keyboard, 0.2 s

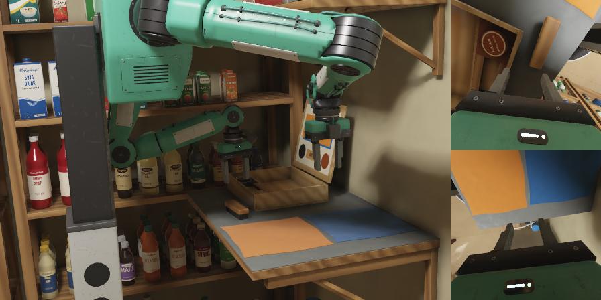R 256 342 1395, 1 100 1, 96 -1 28, 50. L 13 452 1726, 2 100 1, -87 2 -49, 63. Base. Camera 560, -1 20 98, 100 5 0

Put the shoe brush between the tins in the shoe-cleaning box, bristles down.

L> a5 f11 s42 e5
